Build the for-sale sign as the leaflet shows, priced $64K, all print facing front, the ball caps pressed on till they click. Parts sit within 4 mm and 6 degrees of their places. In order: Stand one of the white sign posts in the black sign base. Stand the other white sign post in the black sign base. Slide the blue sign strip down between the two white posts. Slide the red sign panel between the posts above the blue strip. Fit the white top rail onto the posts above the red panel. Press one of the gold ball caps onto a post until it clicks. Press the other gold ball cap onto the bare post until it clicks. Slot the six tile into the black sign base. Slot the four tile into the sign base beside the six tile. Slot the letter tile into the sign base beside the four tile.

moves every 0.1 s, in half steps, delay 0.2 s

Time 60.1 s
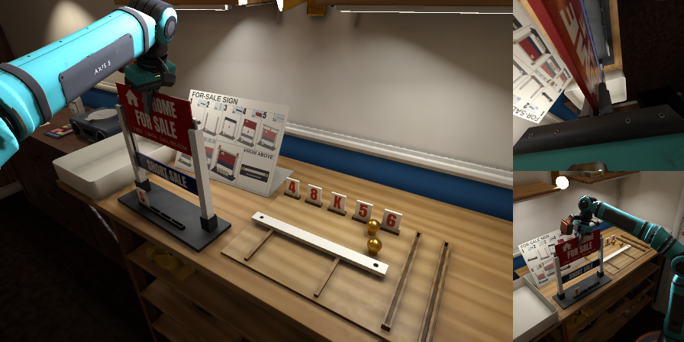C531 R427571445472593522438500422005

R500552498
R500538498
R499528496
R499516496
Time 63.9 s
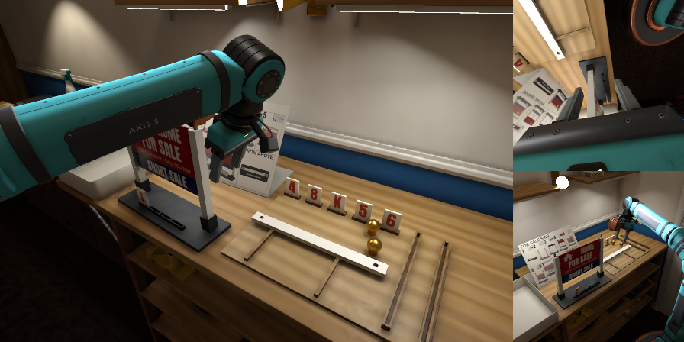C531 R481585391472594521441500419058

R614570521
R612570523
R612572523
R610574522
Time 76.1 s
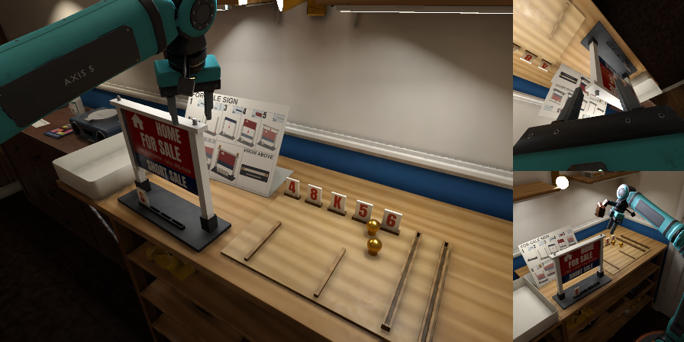C531 R465560404488593534405500468058

R629552461500538498500
R631558471498536498500
R631562485498532498500
R629564495500530498500
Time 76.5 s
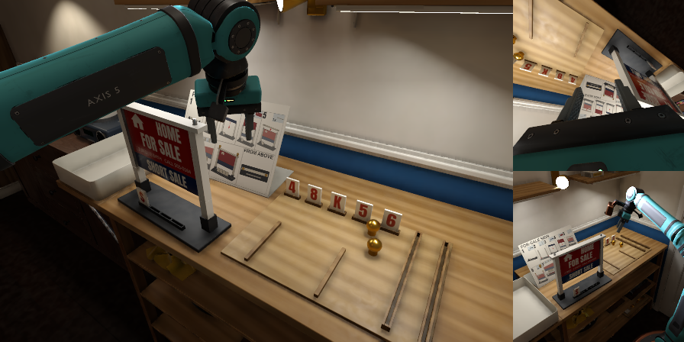C531 R486567395496593537400500491058

R627568507500528498500
R625570515500526498500
R624572521500524498500
R622574524500524498500
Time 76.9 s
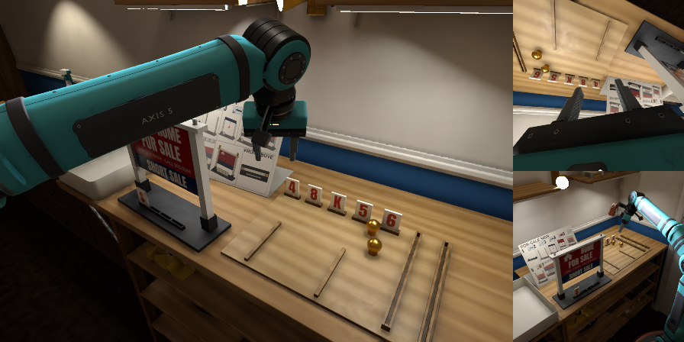C531 R508578393503593537400500510058

R619574526500524498500
R619572526500524500500
R621572526500522500500
R620572524500522500500
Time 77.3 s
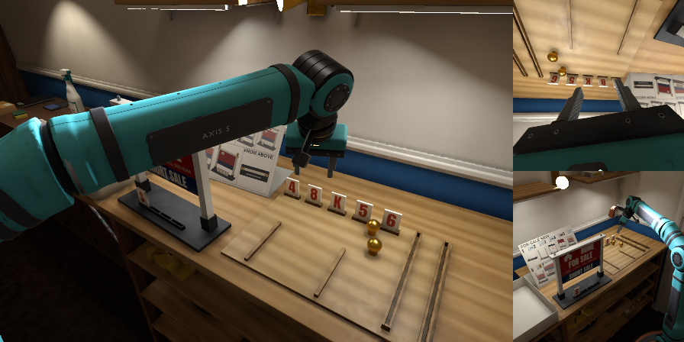C531 R529591397509593536403500524058

R618574524500522498500
R614574523500522498500
R603580525500520498500
R591590525500518498500
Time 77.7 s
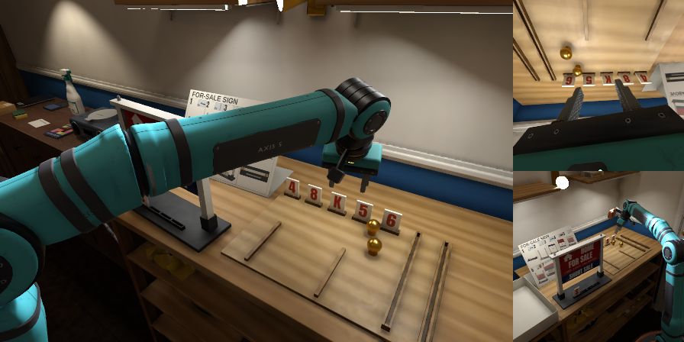C531 R550603401513593534407499536058

R571598525500512498500
R551600524500508498500
R531586518
R516566513
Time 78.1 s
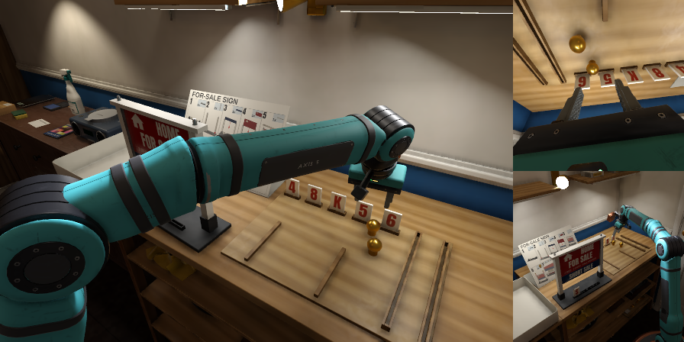C531 R567619406516593533411499546058

R505538507
hold
R498502502500502500500
hold
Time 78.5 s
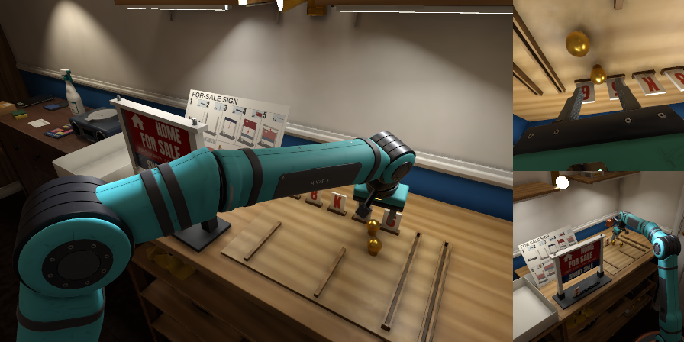C531 R571632408517593533412500548058

hold
hold
hold
hold
R496496501
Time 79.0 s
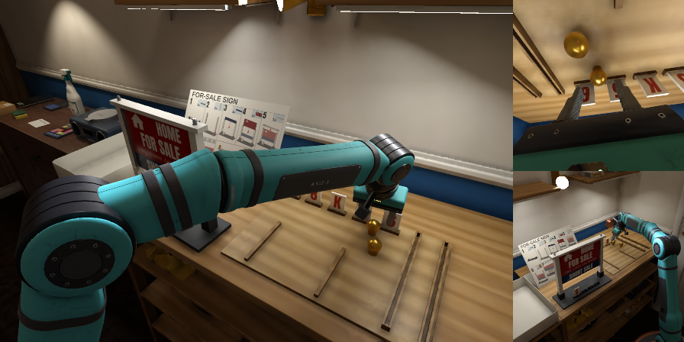C531 R571632408517593532413500548058

R494494501
hold
R496496501
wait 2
R500510502
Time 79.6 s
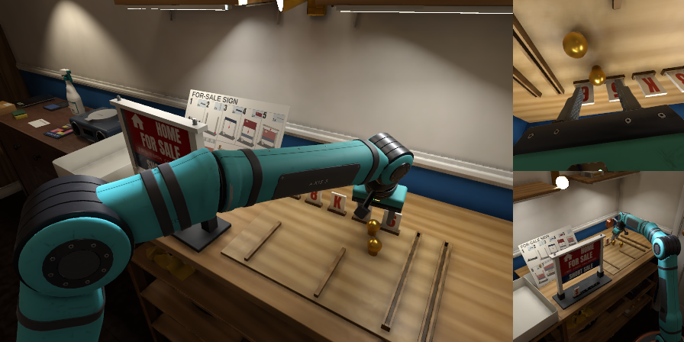C531 R571632409518593532413500548058

R499524504
R501540506
R501546508
R502544509
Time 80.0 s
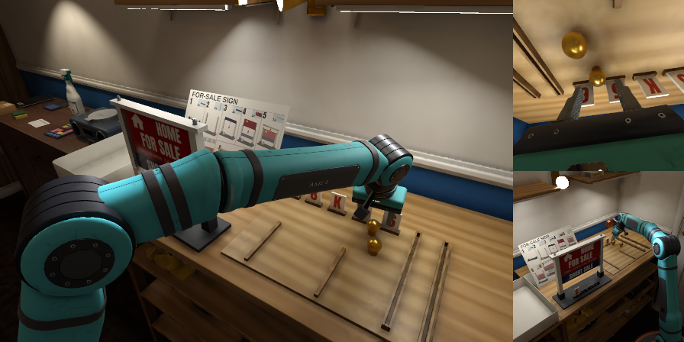C531 R571634409518593532413500548058

R503536507
R501524504
hold
hold
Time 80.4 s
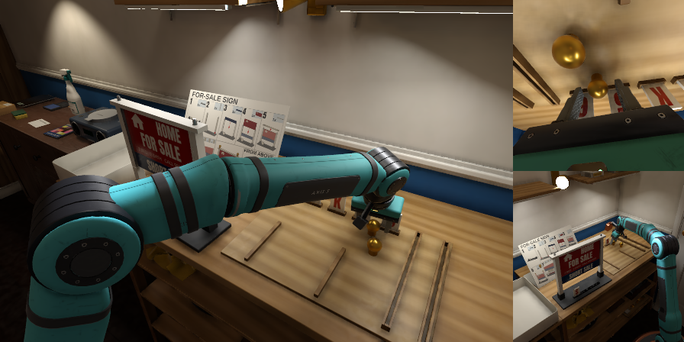C531 R572642411517593532413500548058

hold
R496496499500500500460
R496496499500500500460
R496496499500500500460
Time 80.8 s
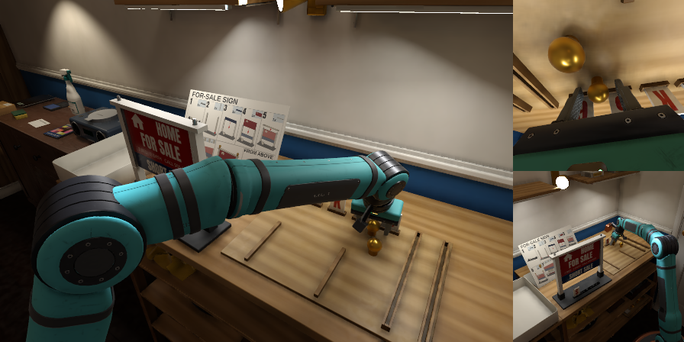C531 R572643411517593532413500548058

R498496500500500498490
R498494500500500498490
R498472500500500500490
R494446499
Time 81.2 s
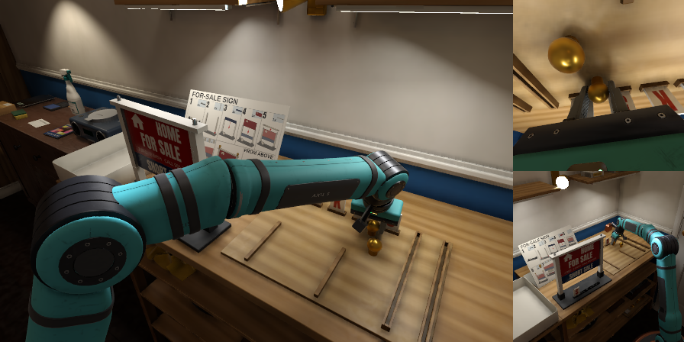C531 R572643411518593532413500548034

R478416496500498500500
R457402492500496500500
R425398488500494498500
R399406484500494500500
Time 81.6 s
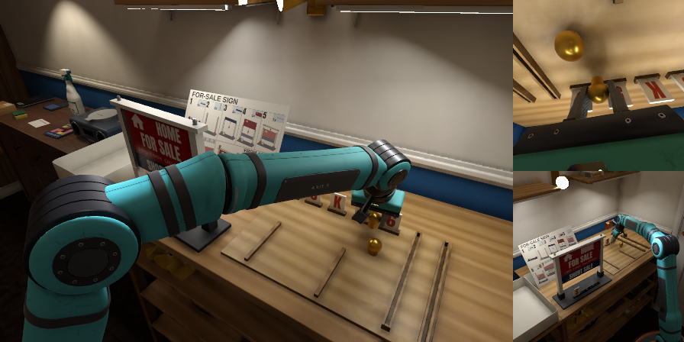C531 R571635410517593533412499548034

R383414483500492500500
R379416482500492500500
R380418480500492500500
R380418480500492502500
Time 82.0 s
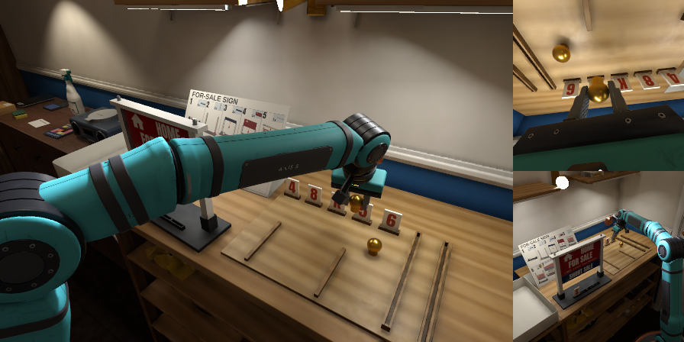C531 R554619408517593533411500545034

R378418480500492502500
R377418482500492502500
R378420480500492500500
R380418480500492500500
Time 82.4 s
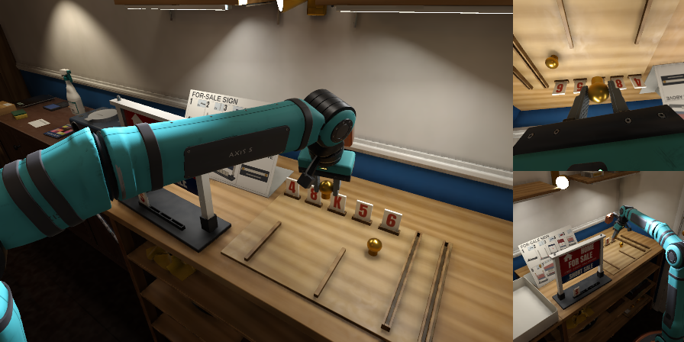C531 R534606405515593534408500540034

R380418480500492500500
R380418480500492502500
R380420480500492502500
R380420480500492502500
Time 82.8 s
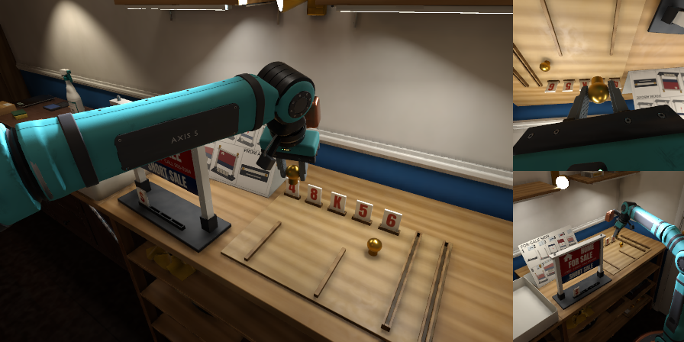C531 R514592401514593535407500536034

R380418480500492500500
R378418480500492500500
R377420485500492500500
R375424493500492500500
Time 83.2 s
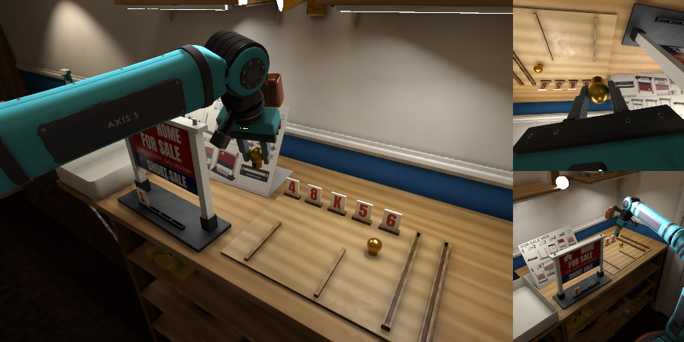C531 R494579398512593535405500532034

R375428507500492502500
R374432520500490502500
R375440536502490502500
R377448551502490500500
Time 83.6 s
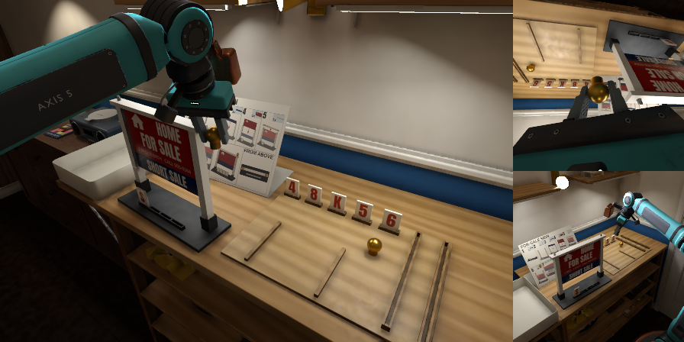C531 R472566397510593535404500528034

R380458567502490502500
R385466583502490502500
R393476594500492502500
R398484603500492500500
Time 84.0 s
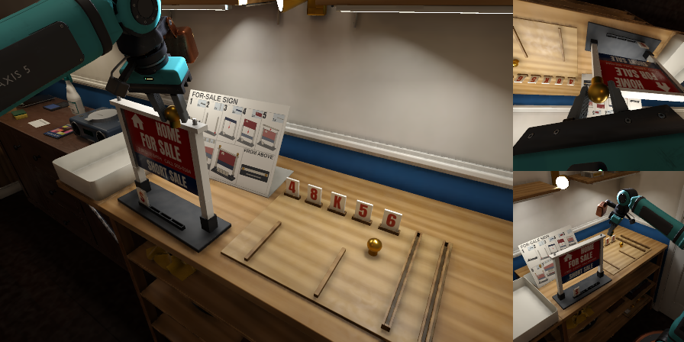C531 R452557406508593536402500522034

R403490608502492500500
R406492613502492500500
R408496615502492502500
R408494615502492502500
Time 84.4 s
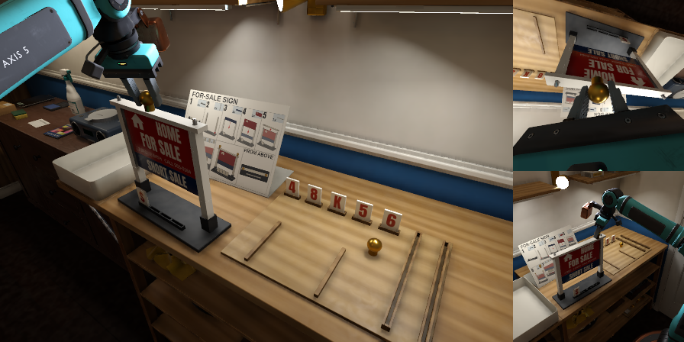C531 R435555423507593536402501517034

R410496616502492502500
R410494614502492500500
R410496614502492500500
R408496611502492500500
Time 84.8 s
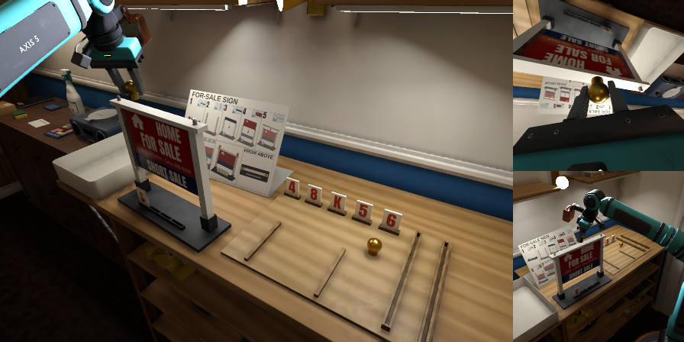C531 R419554443505593536401500513034

R413496608502492502500
R419500597500492502500
R442514571
R464526540500496500500
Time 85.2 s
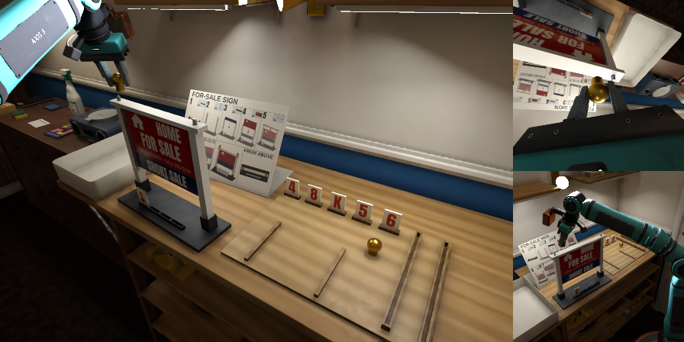C531 R404554462503593537400500508034

R485524514502498500500
R496512501
R500504498
R500500498
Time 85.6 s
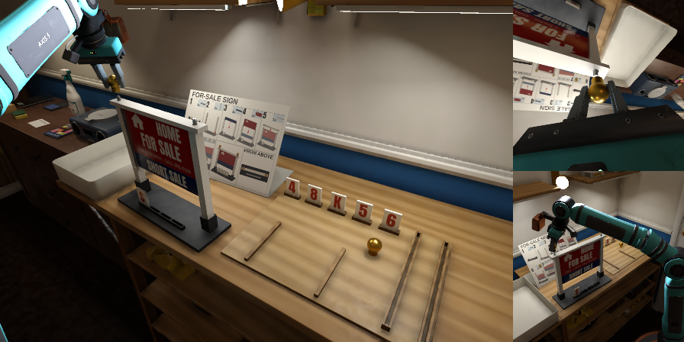C531 R398558470502593537400500506034

hold
hold
hold
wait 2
R503498496
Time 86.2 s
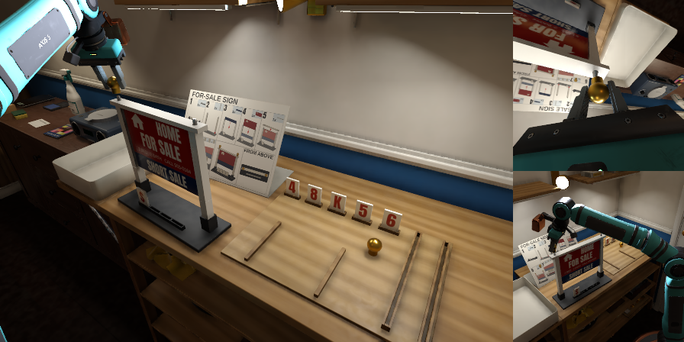C531 R398558470502593537400500506034

R503498494
hold
R501496494
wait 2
R501504496
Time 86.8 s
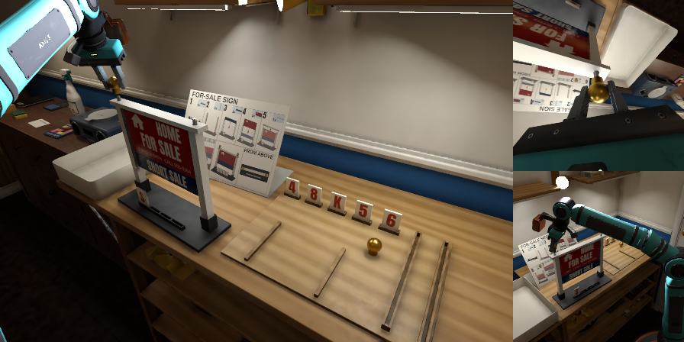C531 R398558469502593537400500506034

R503510496
R503518496
R501520496
R500524498
R500524500
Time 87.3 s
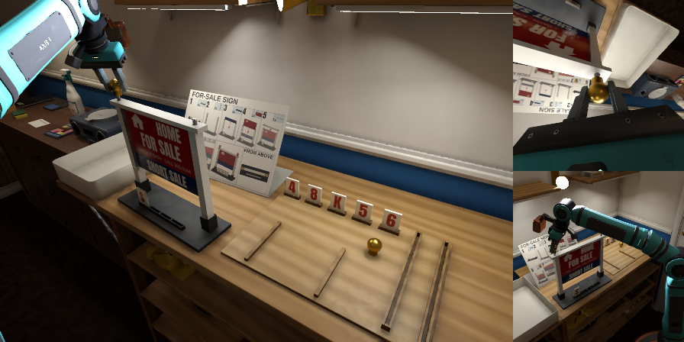C531 R399561469502593537400500506034

R500524502
R500524502
hold
hold
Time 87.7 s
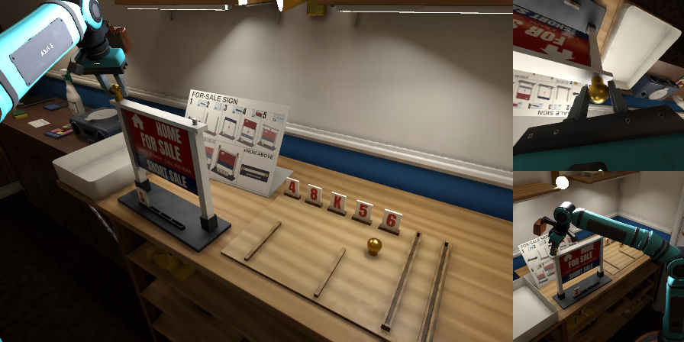C531 R398564469502593537400499506034

R502514502
R500508500
R500502498
R500498498
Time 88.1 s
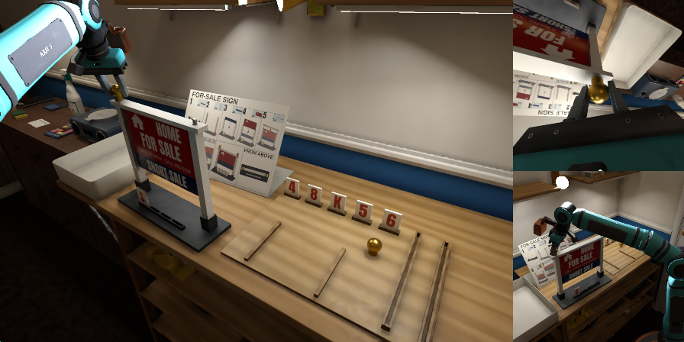C531 R398564469502593538400499506034

R501496496
R499494496
R499492494
hold
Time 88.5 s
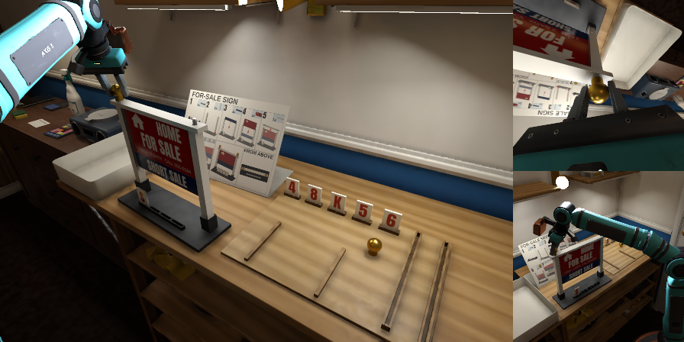C531 R399564470502593537400499506034

hold
hold
R501496496
R501496496500500502524
hold
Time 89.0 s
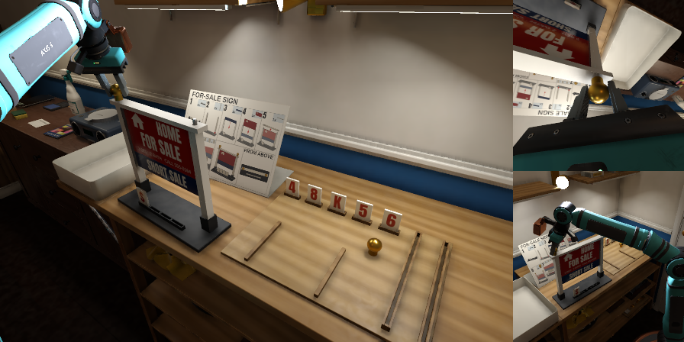C531 R398563469502593537400500506034

hold
hold
R501494496
R499474494
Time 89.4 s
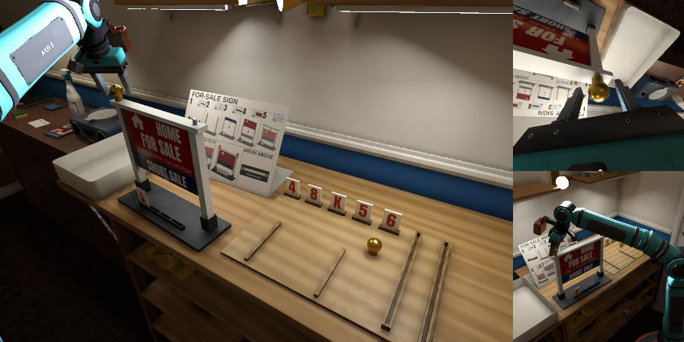C531 R398563469501593537400499506058

R503452486
R512436468500504498500
R529436444500508498500
R550462418500514500500
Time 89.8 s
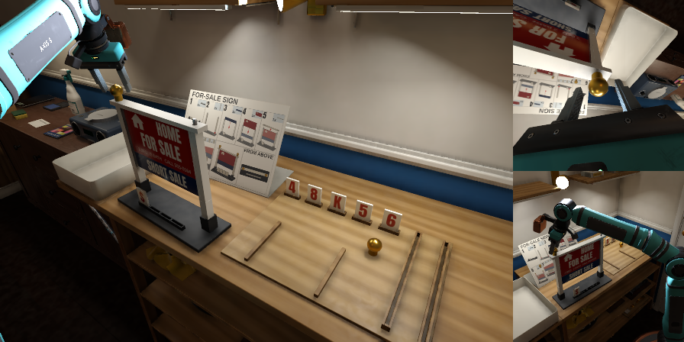C531 R399559469501593537400499506058

R567492398500518500500
R579518388500522500500
R580526387500524500500
R580528387500524500500
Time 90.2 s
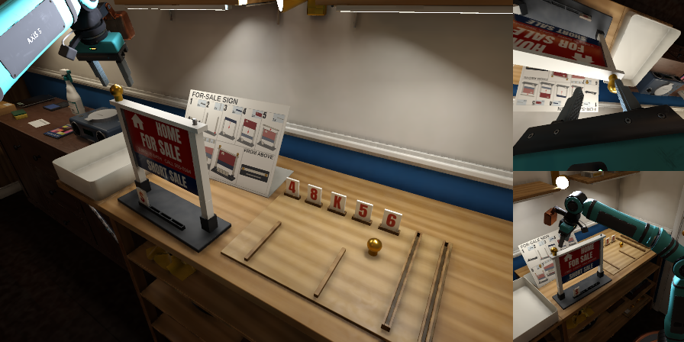C531 R407554455504593536401499514058

R582528387498524500500
R582526387498522498500
R584526387498522498500
R585528390500524498500
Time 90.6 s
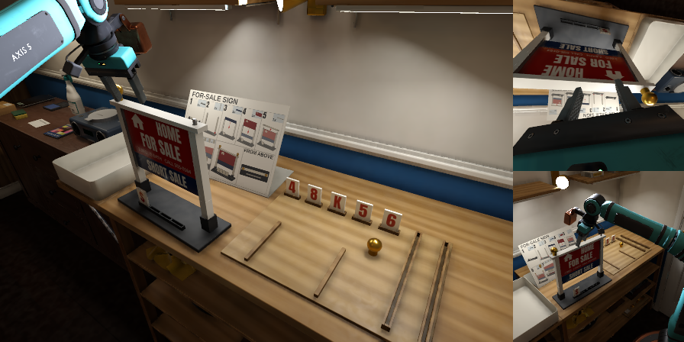C531 R421559436509593535404499528058

R589530392500524500500
R592532399498524500500
R597534404498524500500
R602538411498524498500
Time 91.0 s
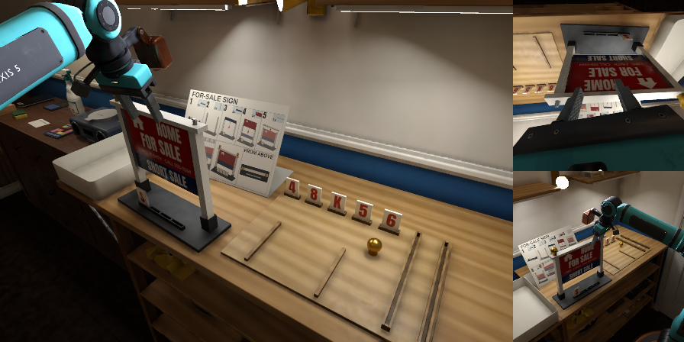C531 R436564418514593534409498541058

R607540416498522498500
R611542425498522498500
R616542434498522498500
R618544442498522498500
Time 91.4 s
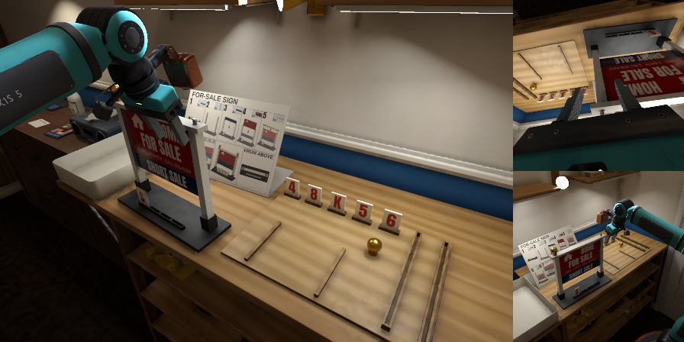C531 R453571403518593531415499553058

R621544449498522498500
R624546458498520500500
R628548465500520500500
R629550475500518500500
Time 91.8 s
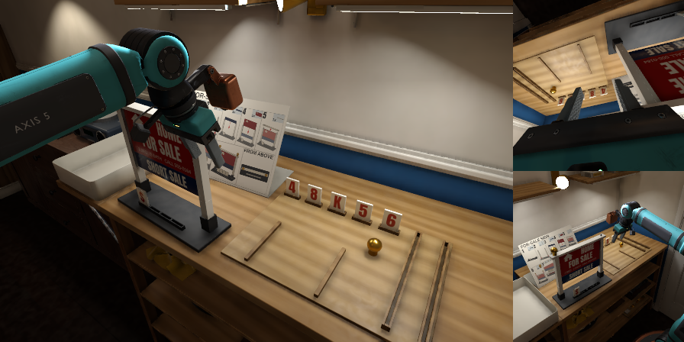C531 R473579394522593528422499563058

R632550481498518498500
R630550489498518498500
R631550496498518498500
R630552499498516498500
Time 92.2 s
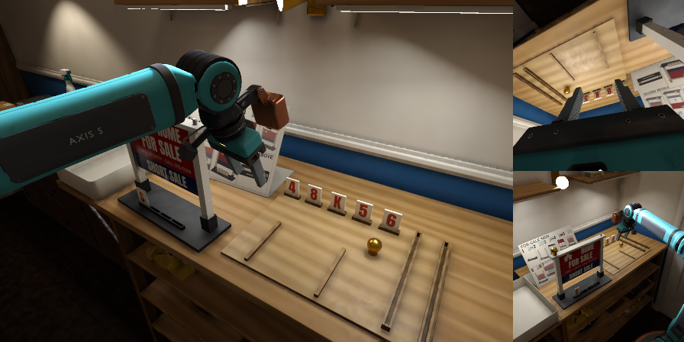C531 R495587389524594526430499571058

R630550501498516498500
R630550501500516498500
R630550499500516498500
R628550499500516498500
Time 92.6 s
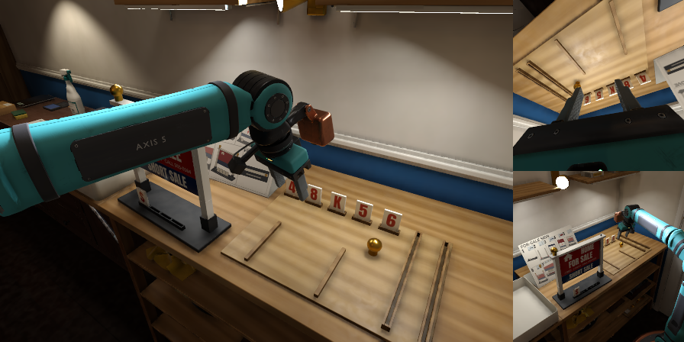C531 R517596389527594522437500578058

R628552499498516500500
R626552501500516500500
R622556502500516498500
R611564502500514498500
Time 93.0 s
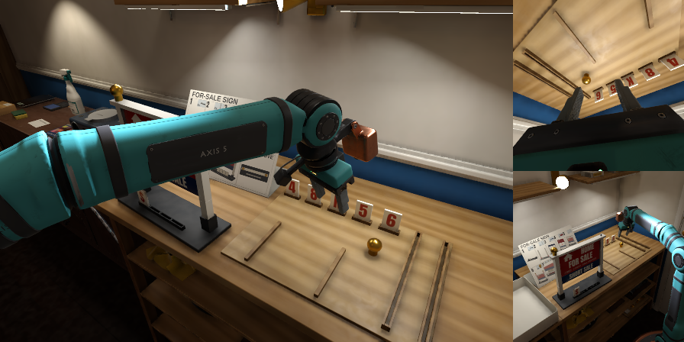C531 R539605389529594520445500583058

R599574504498512498500
R580586505498508498500
R562592505500506498500
R538582505500504498500
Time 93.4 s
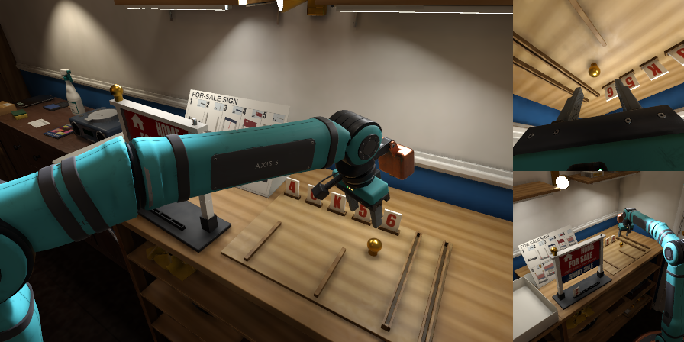C531 R559617390531594517452500587058

R521562506
R507536505
hold
hold
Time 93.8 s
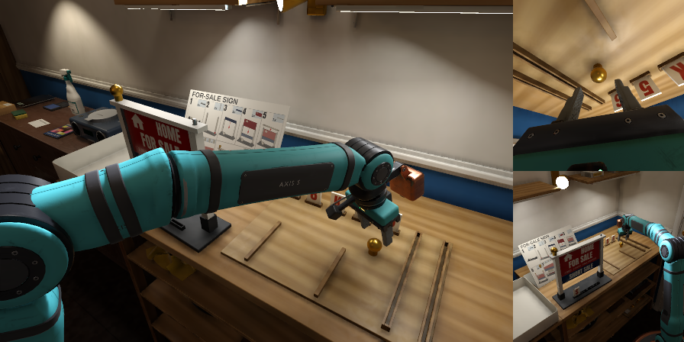C531 R566631391531593516454500589058

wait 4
R496496501
R495496503
hold
hold
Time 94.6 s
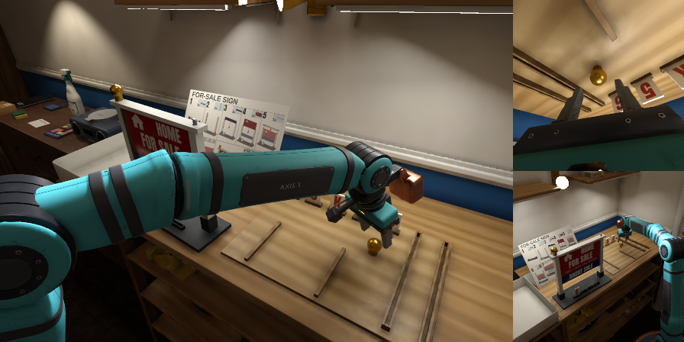C531 R566632391532593516454500589058

hold
R500510502
R502526502
R505542505
R506546503
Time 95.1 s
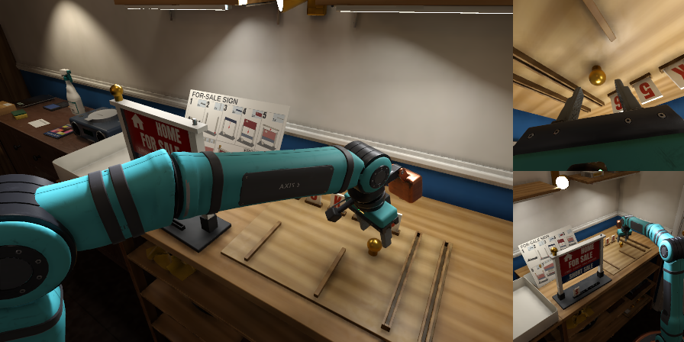C531 R566632392532593516454500589058

R506544503
R504536503
R502522502
hold
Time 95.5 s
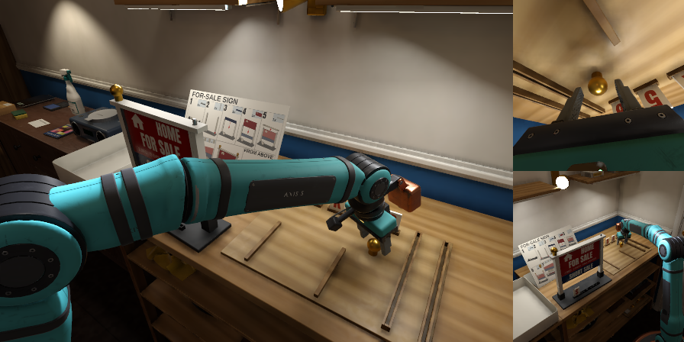C531 R567640392532593516454500589058

hold
hold
R498498500500500500460
R498498500500500500460
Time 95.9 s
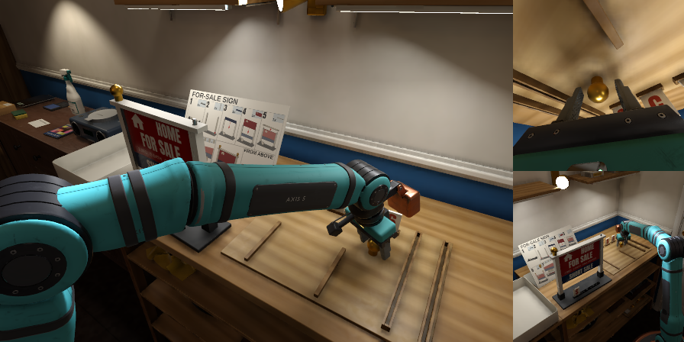C531 R568643393532593516454500589058

R498498500500500500460
R498496500500500500465
R496492499
R496472499
R494446501
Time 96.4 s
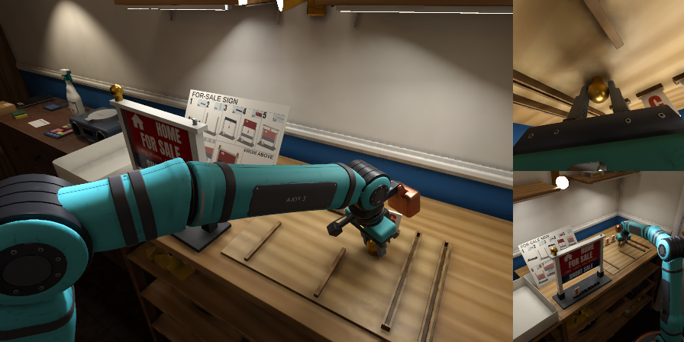C531 R568644393532593516454500589034

R482416501500498500500
R461396501500496500500
R433390500500492500500
R411392500500490500500
